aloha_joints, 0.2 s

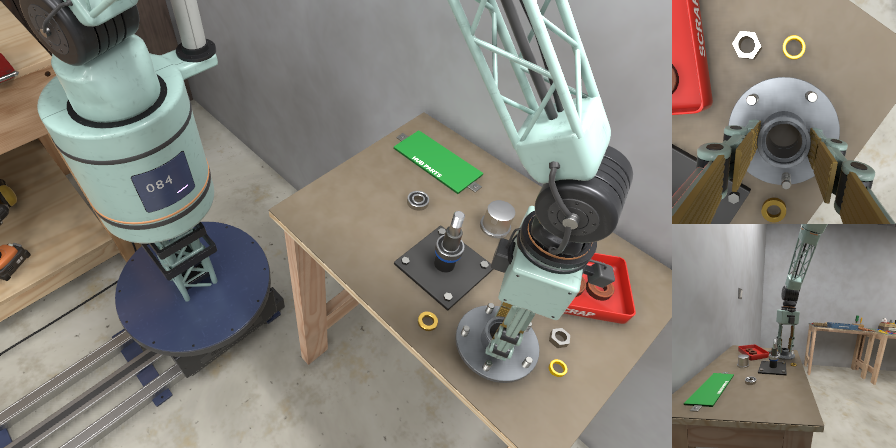R joints -17 51 92 0 37 -8, 845 255 62, 0 0 -100, 43 -90 0, 57. Torso joints 143. Base. Camera 947 -194 805, -48 40 -78, 65 76 0
[-0.303, 0.887, 1.602, -0.001, 0.651, -0.141, 0.32, 0.143, 0.000, 0.000, 0.000]

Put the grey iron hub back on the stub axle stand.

[-0.303, 0.865, 1.602, -0.001, 0.671, -0.141, 0.27, 0.143, 0.000, 0.000, 0.000]
